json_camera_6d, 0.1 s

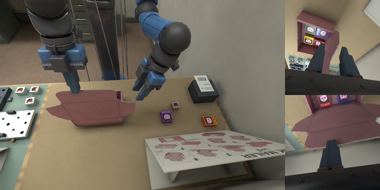R -201 -21 399, -5 77 63, 99 -4 13, 0. L -15 -8 486, -44 61 66, 31 79 -52, 34. Base. Camera 623, 8 -56 -83
{"right": {"position": [-0.201, -0.021, 0.399], "rotation": [-0.122, -0.636, 0.762, 0.991, -0.040, 0.126], "gripper": 0.000}, "left": {"position": [-0.015, -0.008, 0.486], "rotation": [0.843, 0.026, 0.538, 0.310, 0.793, -0.524], "gripper": 0.034}, "base": [0.000, 0.000, 0.000]}

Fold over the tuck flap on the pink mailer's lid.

{"right": {"position": [-0.205, -0.039, 0.423], "rotation": [-0.126, -0.607, 0.784, 0.991, -0.038, 0.130], "gripper": 0.000}, "left": {"position": [-0.017, 0.005, 0.477], "rotation": [0.873, 0.184, 0.452, 0.126, 0.810, -0.573], "gripper": 0.034}, "base": [0.000, 0.000, 0.000]}
